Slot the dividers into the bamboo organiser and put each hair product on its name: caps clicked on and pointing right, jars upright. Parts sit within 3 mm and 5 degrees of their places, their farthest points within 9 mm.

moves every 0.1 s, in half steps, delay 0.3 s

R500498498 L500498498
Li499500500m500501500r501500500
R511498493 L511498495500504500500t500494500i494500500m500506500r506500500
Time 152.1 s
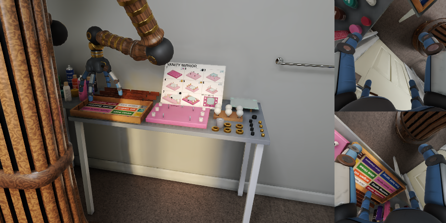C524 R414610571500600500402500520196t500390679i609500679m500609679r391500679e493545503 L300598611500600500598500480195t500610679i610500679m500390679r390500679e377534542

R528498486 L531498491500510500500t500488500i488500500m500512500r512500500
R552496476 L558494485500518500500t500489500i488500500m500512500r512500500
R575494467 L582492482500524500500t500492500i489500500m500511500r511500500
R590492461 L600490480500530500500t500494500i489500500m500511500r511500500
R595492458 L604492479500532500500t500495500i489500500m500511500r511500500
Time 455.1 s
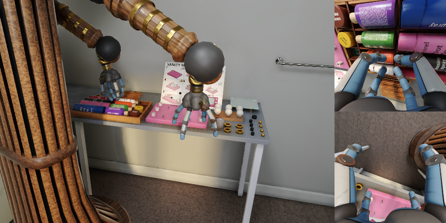C524 R534637524500600500416500554196t500390679i609500679m500609679r391500679e525537425 L420640631522598496417516446036t500528679i528500679m500472679r473500679e435550537

L394500521e468540554
L396500520e466540556
L400500520
L408500521
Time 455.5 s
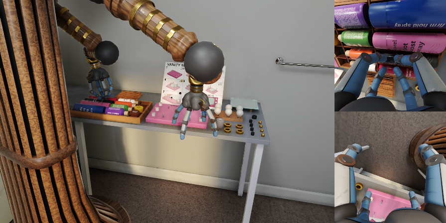C524 R534637525500600500416500554196t500390679i609500679m500609679r391500679e525537425 L399640635522597495417516446036t500528679i528500679m500472679r473500679e431557547

L428500515
L449502510
L474508504
L492512499
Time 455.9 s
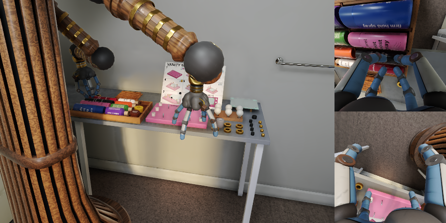C524 R534637524500600500416500554196t500390679i609500679m500609679r391500679e525537425 L380640639522597495417516446036t500528679i528500679m500472679r473500679e422566559

L498516498
L498516500
L498516500
L498514500
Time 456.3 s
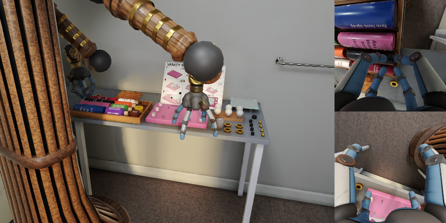C524 R534637524500600500416500554196t500390679i609500679m500609679r391500679e525537425 L371642641522597495417516446036t500528679i528500679m500472679r473500679e419569562

L500508500
L500502498
L502502498
L502502498
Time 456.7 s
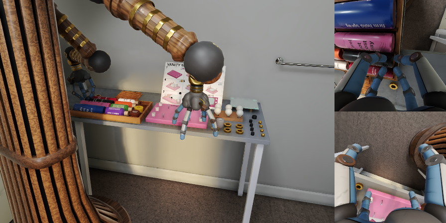C524 R534637524500600500416500554196t500390679i609500679m500609679r391500679e525537425 L371645641522597495417516446036t500528679i528500679m500472679r473500679e418570562

L502502498
L502502498i500499500e506492501
L504502497m502500500
hold
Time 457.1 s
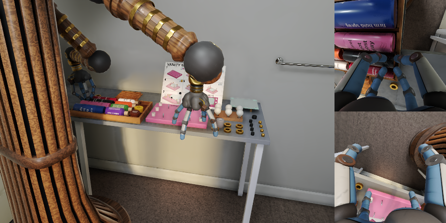C524 R534637524500600500416500554196t500390679i609500679m500609679r391500679e525537425 L372646641522597495417516446036t500528679i528501679m499472679r473500679e418570562

Li501498500
Lm503500500
hold
hold
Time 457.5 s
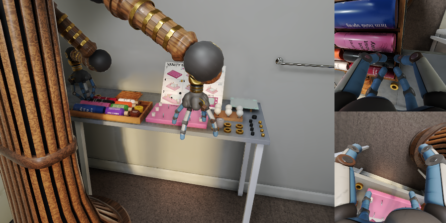C524 R534637524500600500416500554196t500390679i609500679m500609679r391500679e525537425 L373646641522597496418516446036t500528679i528501679m499472679r472500679e419569562

hold
Lm503500500
Lr499500500
hold
Li499499499m503501500
hold
L502502498
Li499499500
L504502497r501500500
Lt500499499
hold
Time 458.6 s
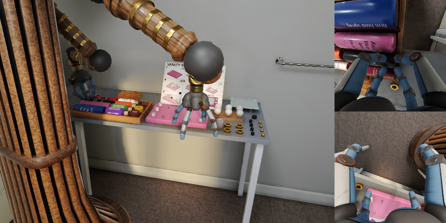C524 R534637524500600500416500554196t500390679i609500679m500609679r391500679e525537425 L373646641522597496418516446036t500528679i528500678m500472679r472500679e419568562

Lt500498499r501499500
Lm502500501
hold
Lt500498500i499499501
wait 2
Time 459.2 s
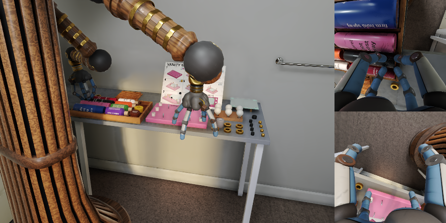C524 R534637524500600500416500554196t500390679i609500679m500609679r391500679e525537425 L373646641522597496418516446036t500529679i528500678m500472679r472501679e419568561

Lt500498499
Li500499500r502499500
Lr502498499
L502502500t500498499
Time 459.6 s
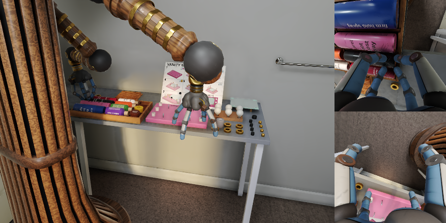C524 R534637524500600500416500554196t500390679i609500679m500609679r391500679e525537425 L373646641522597496418516446036t500528679i527500679m500473679r472500679e419568561

Lm502499500
L502500498
L502498498t500498499m502500499
L500488500
L496476503500500498500t500499500i496501500m500504500r501500500
L494478513499500494500t500501500i494501499m498505500r500501500
